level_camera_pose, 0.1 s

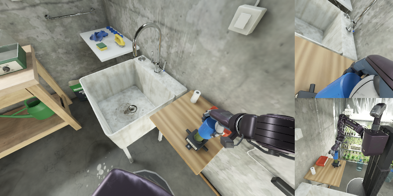R 228 392 182, -1 100 0, -15 0 99, 46, tips 14 9 104, 18 67 105, 2 70 105, -11 65 103, -23 63 92. Base. Camera 548, 0 77 63, 100 0 0
R557598295499600500485500599046t500500500i500500500m500500500r500500500l500500500 B500500500

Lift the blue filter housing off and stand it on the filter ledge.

R553590301499600500484500599031t501527494i499485497m501491498r501496500
